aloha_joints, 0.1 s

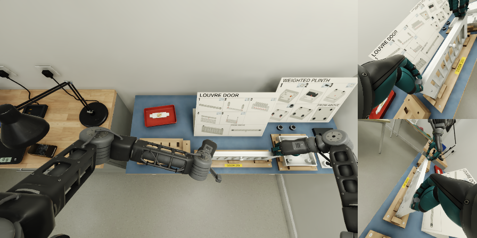R joints 30 45 -33 58 90 -87 -112, 482 -414 971, 1 0 -100, -21 98 0, 14, tips 16 31 126, 21 61 126, 4 60 126, -10 40 66. L joints 43 16 -93 99 6 -74 81, 391 -79 972, 0 0 -100, -97 25 0, 14, tips 14 -30 125, 23 -59 127, 5 -60 127, -10 -40 66. Torso joints 593. Base. Head 16 67. Camera 216 16 1733, 38 10 -92, 27 -96 0
[0.756, 0.274, -1.626, 1.730, 0.104, -1.300, 1.405, 0.15, 0.014, -0.030, 0.125, 0.023, -0.059, 0.127, 0.005, -0.060, 0.127, -0.010, -0.040, 0.066, 0.526, 0.791, -0.570, 1.005, 1.570, -1.526, -1.946, 0.15, 0.016, 0.031, 0.126, 0.021, 0.061, 0.126, 0.004, 0.060, 0.126, -0.010, 0.040, 0.066, 0.593, 0.000, 0.000, 0.000, 0.272, 1.170]

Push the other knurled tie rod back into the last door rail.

[0.816, 0.333, -1.664, 1.752, 0.187, -1.117, 1.227, 0.00, 0.013, -0.038, 0.123, 0.020, -0.056, 0.123, 0.005, -0.059, 0.124, -0.010, -0.040, 0.066, 0.414, 0.837, -0.495, 1.116, 1.607, -1.384, -1.742, 0.00, 0.017, 0.036, 0.120, 0.022, 0.056, 0.124, 0.003, 0.058, 0.124, -0.010, 0.040, 0.067, 0.593, 0.000, 0.000, 0.000, 0.272, 1.170]
